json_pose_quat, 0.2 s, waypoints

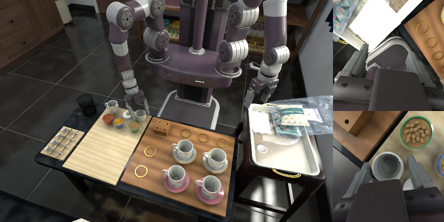R 320 -194 44, 34 39 -85, 76 -65 0, 74. L 231 332 224, 0 0 -100, 65 -76 0, 78. Base. Camera 937 179 822, -64 -23 -73, -33 94 -1
{"right": {"position": [0.320, -0.194, 0.044], "rotation": [0.111, -0.875, -0.402, -0.246], "gripper": 0.074}, "left": {"position": [0.231, 0.332, 0.224], "rotation": [0.000, -0.938, -0.345, -0.002], "gripper": 0.078}, "base": [0.000, 0.000, 0.000]}

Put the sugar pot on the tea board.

{"right": {"position": [0.320, -0.193, 0.043], "rotation": [0.110, -0.875, -0.402, -0.247]}, "left": {"position": [0.231, 0.333, 0.223], "rotation": [0.000, -0.938, -0.346, -0.001]}}
